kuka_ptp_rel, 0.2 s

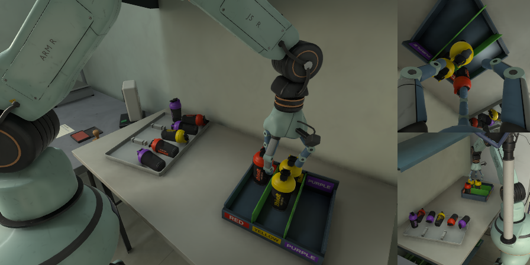R joints 40 35 89 4 52 -159, 422 -358 159, 0 -1 -100, -45 89 -1, 76, tips 0 -46 146, 40 23 146, -40 23 146. Torso joints 315. Base. Camera -32 -512 516, 62 59 -51, 67 -74 -5

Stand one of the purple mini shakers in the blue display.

PTP_REL {A1 -4.85, A2 -2.96, A3 3.94, A4 -0.52, A5 -1.44, A6 7.13}
GRIP(76.7)
